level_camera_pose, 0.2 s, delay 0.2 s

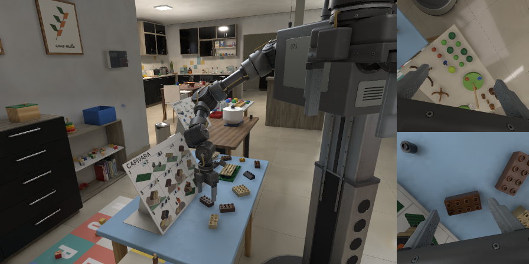R 19 573 891, 0 100 0, 64 0 -77, 83. L 201 82 316, 0 100 0, 27 0 -96, 110. Base. Camera 619, -1 30 95, 100 3 0
R505643473500600500564500423083 L550520329500600500527500404110 B500500500

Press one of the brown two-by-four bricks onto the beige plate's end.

R505650473500600500564500423083 L550521329
